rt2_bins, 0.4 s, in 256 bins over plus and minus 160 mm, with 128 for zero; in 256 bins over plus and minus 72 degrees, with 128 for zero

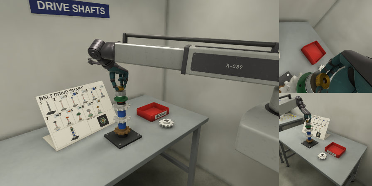R 672 314 304, -11 -6 -99, 35 -94 2, 28, tips 16 28 122, 24 71 123, 6 70 123, -8 30 72, -16 30 63. Base. Camera -82 680 560, 79 -51 -33, -55 -84 -1

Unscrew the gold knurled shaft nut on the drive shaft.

0 126 127 127 129 129 206 220 128 128 128 128 128 128 128 128 128 128 127 125 129 128 126 128 128 128
